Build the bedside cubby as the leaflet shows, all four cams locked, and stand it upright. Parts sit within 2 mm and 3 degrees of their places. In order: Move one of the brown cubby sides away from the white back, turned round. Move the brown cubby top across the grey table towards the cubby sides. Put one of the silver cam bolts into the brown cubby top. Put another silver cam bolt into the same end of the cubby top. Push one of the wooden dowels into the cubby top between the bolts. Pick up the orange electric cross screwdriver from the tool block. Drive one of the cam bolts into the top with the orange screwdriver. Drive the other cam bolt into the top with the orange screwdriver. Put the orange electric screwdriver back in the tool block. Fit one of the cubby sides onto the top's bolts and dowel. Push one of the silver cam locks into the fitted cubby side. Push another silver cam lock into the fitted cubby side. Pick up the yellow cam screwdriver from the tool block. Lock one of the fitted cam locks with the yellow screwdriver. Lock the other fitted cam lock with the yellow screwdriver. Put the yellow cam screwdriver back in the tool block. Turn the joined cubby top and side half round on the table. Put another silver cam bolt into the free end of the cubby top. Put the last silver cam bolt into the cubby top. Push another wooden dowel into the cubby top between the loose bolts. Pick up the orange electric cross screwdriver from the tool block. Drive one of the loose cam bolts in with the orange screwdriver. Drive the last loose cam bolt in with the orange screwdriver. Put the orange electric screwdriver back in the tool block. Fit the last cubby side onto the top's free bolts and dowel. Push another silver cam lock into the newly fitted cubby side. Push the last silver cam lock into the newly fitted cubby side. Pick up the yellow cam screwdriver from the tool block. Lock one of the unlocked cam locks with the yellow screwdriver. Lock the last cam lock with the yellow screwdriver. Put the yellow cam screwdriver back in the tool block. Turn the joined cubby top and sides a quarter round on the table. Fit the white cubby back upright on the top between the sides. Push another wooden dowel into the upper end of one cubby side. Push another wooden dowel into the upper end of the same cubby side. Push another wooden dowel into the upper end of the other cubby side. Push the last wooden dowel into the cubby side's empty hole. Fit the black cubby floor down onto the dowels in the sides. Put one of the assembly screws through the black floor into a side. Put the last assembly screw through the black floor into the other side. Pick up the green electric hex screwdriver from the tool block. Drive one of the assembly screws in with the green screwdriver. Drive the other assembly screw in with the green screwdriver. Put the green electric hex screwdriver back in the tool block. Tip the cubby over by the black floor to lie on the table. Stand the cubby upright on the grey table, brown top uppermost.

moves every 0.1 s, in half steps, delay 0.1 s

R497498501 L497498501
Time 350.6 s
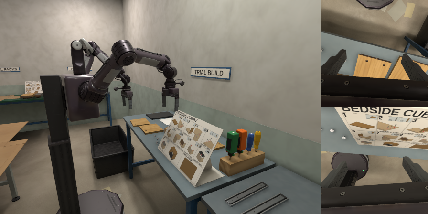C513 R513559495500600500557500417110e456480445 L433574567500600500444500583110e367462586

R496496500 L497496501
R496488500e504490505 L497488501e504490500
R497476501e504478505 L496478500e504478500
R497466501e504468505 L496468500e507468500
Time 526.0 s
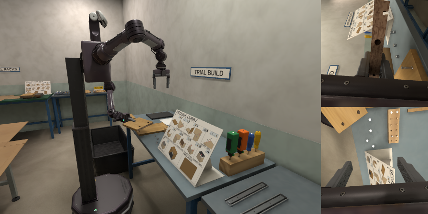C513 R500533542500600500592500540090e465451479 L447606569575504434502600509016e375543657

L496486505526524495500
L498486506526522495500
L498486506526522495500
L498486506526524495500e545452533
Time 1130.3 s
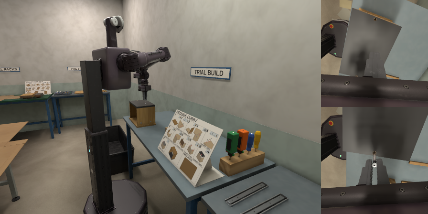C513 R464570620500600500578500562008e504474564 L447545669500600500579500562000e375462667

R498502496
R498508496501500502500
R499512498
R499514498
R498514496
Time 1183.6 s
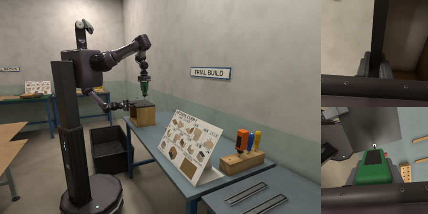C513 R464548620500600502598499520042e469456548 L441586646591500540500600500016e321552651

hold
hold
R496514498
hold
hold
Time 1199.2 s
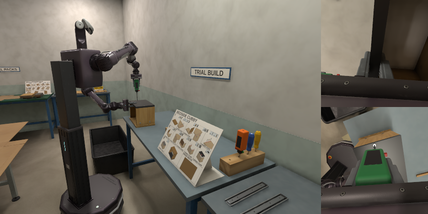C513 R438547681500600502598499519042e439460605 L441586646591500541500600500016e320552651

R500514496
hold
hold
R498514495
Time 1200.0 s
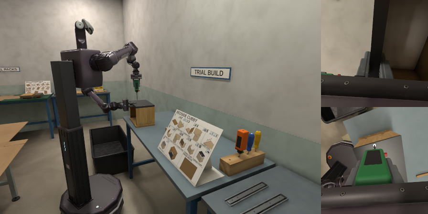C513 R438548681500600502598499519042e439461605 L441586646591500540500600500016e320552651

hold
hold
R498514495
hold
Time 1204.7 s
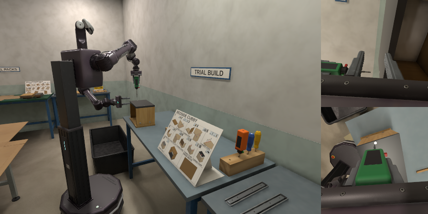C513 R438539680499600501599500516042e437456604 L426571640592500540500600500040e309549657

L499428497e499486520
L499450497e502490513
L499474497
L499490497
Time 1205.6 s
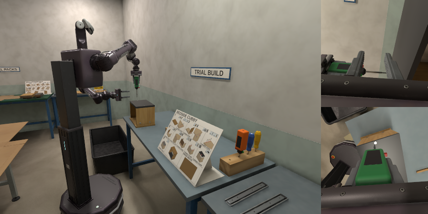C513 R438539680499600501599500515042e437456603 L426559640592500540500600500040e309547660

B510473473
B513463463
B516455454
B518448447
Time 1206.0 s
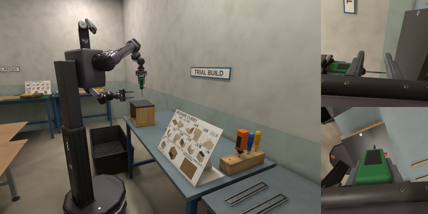C513 R456539670500600501600500508042e451456593 L441559630594500533500600500040e328547659

B519443442
B519440438
B519439438
B519440439
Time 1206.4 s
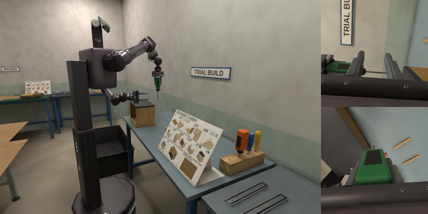C513 R499539640500600501600501490042e479456565 L477559603599500516500600500040e369547652

B519443442
B517449447
L496498500 B515456455
B512465464
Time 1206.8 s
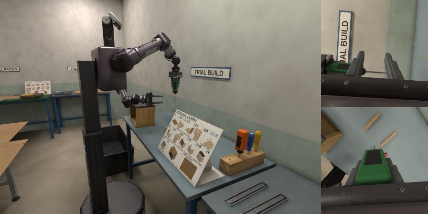C513 R535539601500600502596501473042e502456532 L507560569600500498500600500040e409547637

B509474473
B506485484
hold
hold
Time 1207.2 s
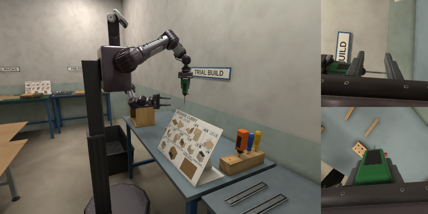C513 R550539580500600502593501464042e510456515 L519559551599500490500600500040e427547628

hold
hold
hold
hold
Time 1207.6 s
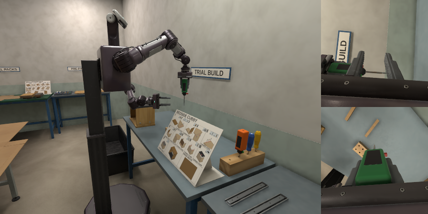C513 R548539583500600501594500465042e510456516 L518559553599500490500600500040e427547628

hold
hold
hold
hold
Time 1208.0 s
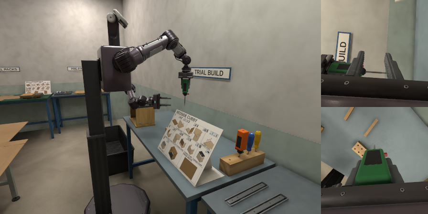C513 R550539581500600502593501464042e511456515 L519559552599500489500600500040e427547628

R500488486500492500500
R501480466500484500500
R498476438500474500500
R491476412500468500500
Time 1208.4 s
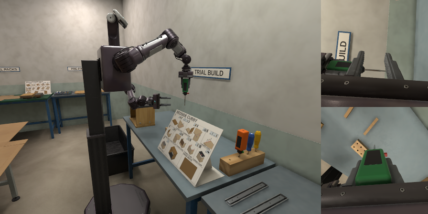C513 R550537579500600501595500470042e511454512 L519559552599500490500600500040e427547628

R485478398502466500500
R481482395500466500500e501470402 L498498496
R481488397500466502500e493476410
R487492400500466502500e492484416
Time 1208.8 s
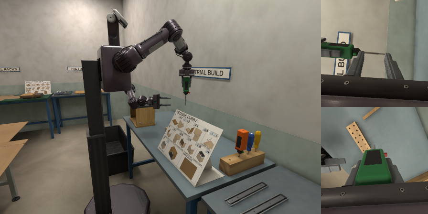C513 R547533558500600502600500495042e513447490 L519559552599500489500600500040e427547628

R497500406498464500500e490492426
R503506412498464500500
R512514422500464500500e500514444
R520518427500464500500e505522450
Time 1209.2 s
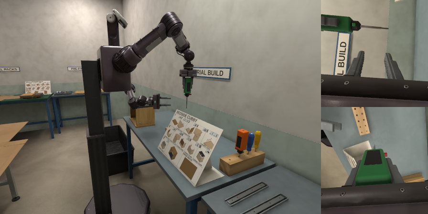C513 R547534537499600502597501523042e511445472 L519559552599500489500600500040e427547628

R524524431500464500500e501518462
R526526435500464500500e503522468
R526524437500464498500e505528468
R528526435498464498500e507532470
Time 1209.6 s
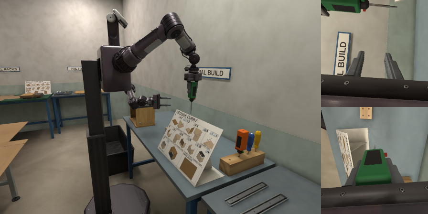C513 R553540521498600502587501549042e511450461 L519559552599500489500600500040e427547628

R528526435498464500500e507532472
R528526437500464500500
R528528439500464498500e501526476
R526526437500462498500e503530478
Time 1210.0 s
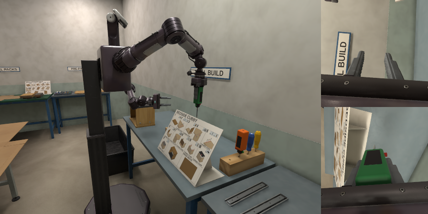C513 R560546507498600501571501571042e511456453 L519559552599500490500600500040e427547628

R526524437500464500500e503530480
R528526437500464500500e504528484
R528526437500464500500e506532486
R528526437500464498500e506530490
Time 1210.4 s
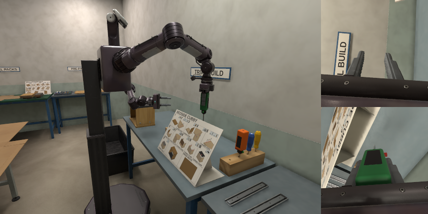C513 R567554491498600501545500589042e512465447 L519559552599500490500600500040e427547628

R528526437500462498500e506528492
R526526437500462500500e506526496
R528526439500464500500e508528500
R528526439500464498500e510526504
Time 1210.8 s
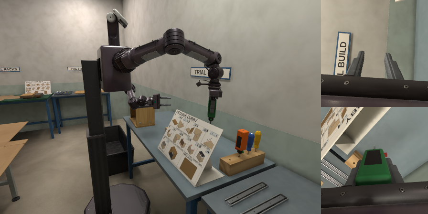C513 R574560478497600501522500598042e512469444 L519559552599500490500600500040e427547628

R528524437500464498500e510524506
R526526437500464498500e512524510
R526526437500462500500e514526516
R528524437498462500500e519528523
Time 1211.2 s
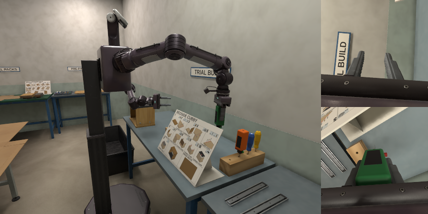C513 R581567464498600500495500600042e513475444 L519559552599500490500600500040e427547628

R530524439498464498500e521532527
R526524441500466498500e521534531
R521520451500470500500e523534537
R513512466500478500500e521530537
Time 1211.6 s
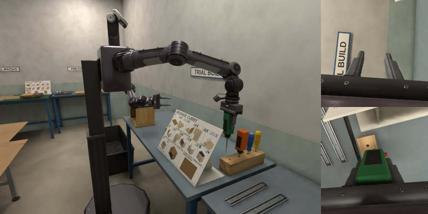C513 R588574450498600499468500595042e517481449 L519559552599500490500600500040e427547628

R504502484e515520522
hold
hold
hold
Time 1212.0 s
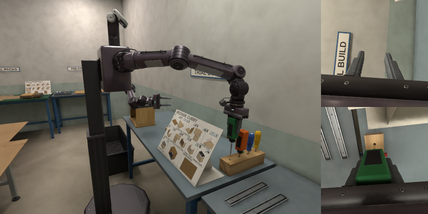C513 R590576445498600499459500591042e519485452 L519559552599500490500600500040e427547628

hold
hold
R494494504
R492494506
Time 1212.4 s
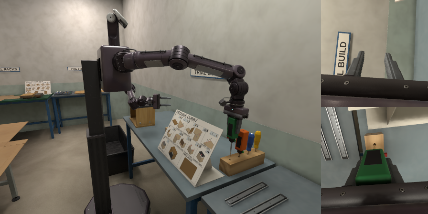C513 R590576445498600499459500591042e519485452 L519559552599500490500600500040e427547628

hold
hold
R494494502
hold
R496496502
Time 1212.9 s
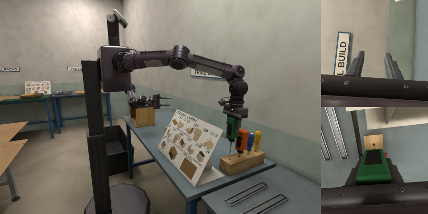C513 R590576446498600499459500591042e519485452 L519559552599500490500600500040e427547628

R498504502500498498500
R500514502
R500516500498500498500
R498516502
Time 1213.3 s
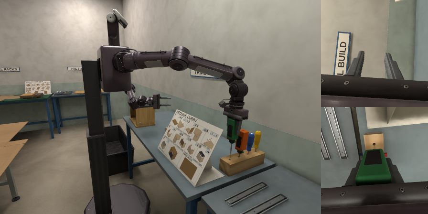C513 R591578446498600499458500591042e519486453 L519559552599500490500600500040e427547628

R494514502
R494512500
R494506500
hold
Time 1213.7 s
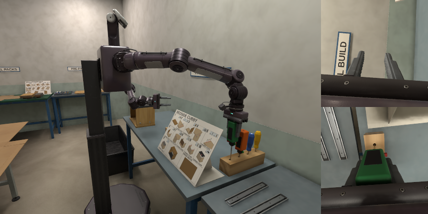C513 R591581446499600499458501591042e520488454 L519559552599500490500600500040e427547628

hold
R496506500500500500500
hold
hold
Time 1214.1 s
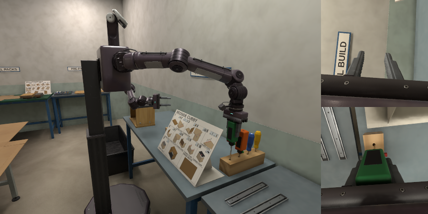C513 R591581446499600499458500591042e520488454 L519559552599500490500600500040e427547628

hold
hold
hold
hold
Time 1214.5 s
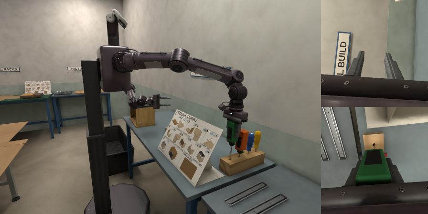C513 R591581446499600499458500591042e520488454 L519559552599500490500600500040e427547628

hold
R496476498
R496452498
R496458502
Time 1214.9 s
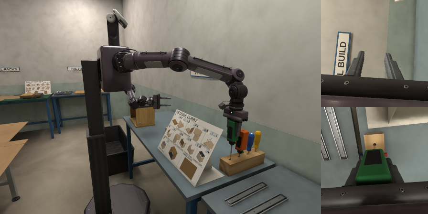C513 R591578446499600499458501591042e519487453 L519560552599500490500600500040e427547628

R492480502
hold
R494494504
R494498502
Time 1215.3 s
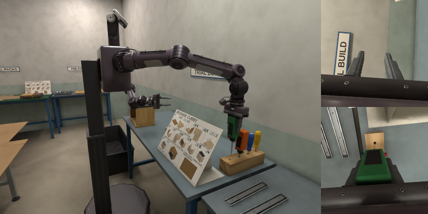C513 R591575446499600499458501591042e519485452 L519559552599500490500600500040e427547628

R494508502
R492516502500502502500
R492518504
R494518502
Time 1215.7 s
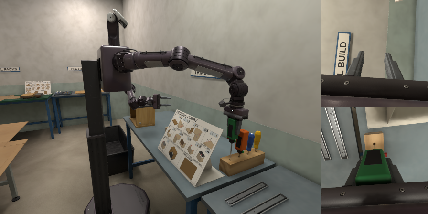C513 R591578446498600499459500591042e519486453 L519559552599500490500600500040e427547628

R494516502
R494514502
R494506502
hold
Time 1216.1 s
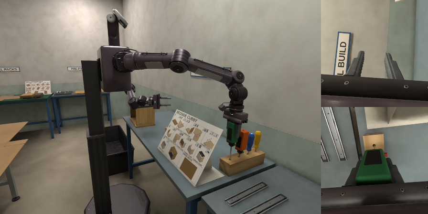C513 R591583446498600499459500591042e520489454 L519559552599500490500600500040e427547628

hold
hold
hold
R494512500
R494528500
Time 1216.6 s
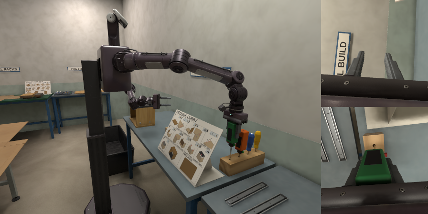C513 R591583446498600499459500591042e520489454 L519559552599500490500600500040e427547628

R494534502
R496534502
R494538502
R494530502
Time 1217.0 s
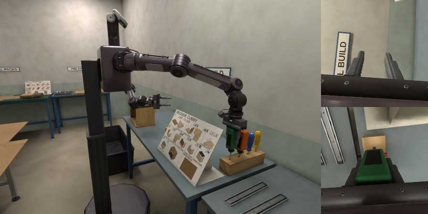C513 R591592446498600499459500591042e521494457 L519559552599500490500600500040e427547628

R494514504
R494500504
hold
hold
